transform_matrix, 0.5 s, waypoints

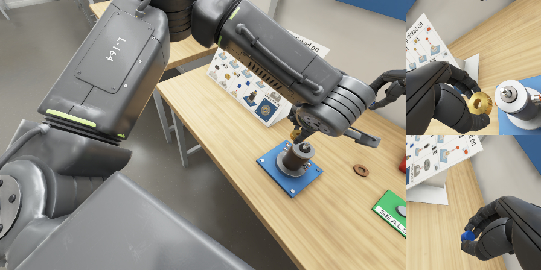R 621 -142 222, 0 0 -100, 91 42 0, 11, tips 13 29 104, 20 53 105, 5 52 104, -9 36 46, -19 35 42. L 475 -21 170, 0 2 -100, -100 -9 0, 29, tips 13 -16 104, 20 -58 105, 6 -58 105, -8 -35 47, -18 -35 43. Base. Camera 117 39 528, 50 32 -80, 54 -84 0
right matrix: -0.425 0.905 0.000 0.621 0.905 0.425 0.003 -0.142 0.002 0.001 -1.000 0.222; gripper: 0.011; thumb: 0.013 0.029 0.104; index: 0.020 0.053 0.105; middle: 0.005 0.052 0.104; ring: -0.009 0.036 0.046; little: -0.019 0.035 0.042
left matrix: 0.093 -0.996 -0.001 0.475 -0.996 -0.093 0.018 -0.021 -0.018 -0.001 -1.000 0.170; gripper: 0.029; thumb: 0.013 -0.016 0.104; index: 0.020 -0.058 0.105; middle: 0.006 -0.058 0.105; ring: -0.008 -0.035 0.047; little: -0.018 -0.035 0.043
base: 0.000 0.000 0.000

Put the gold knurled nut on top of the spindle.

right matrix: -0.425 0.905 0.000 0.621 0.905 0.425 0.002 -0.143 0.002 0.001 -1.000 0.222; gripper: 0.000; thumb: 0.015 0.040 0.100; index: 0.019 0.046 0.103; middle: 0.005 0.049 0.103; little: -0.018 0.035 0.042
left matrix: 0.287 -0.958 0.000 0.488 -0.958 -0.287 0.015 -0.056 -0.015 -0.004 -1.000 0.163; gripper: 0.014; thumb: 0.014 -0.032 0.101; index: 0.019 -0.051 0.103; middle: 0.005 -0.051 0.103; little: -0.018 -0.034 0.044
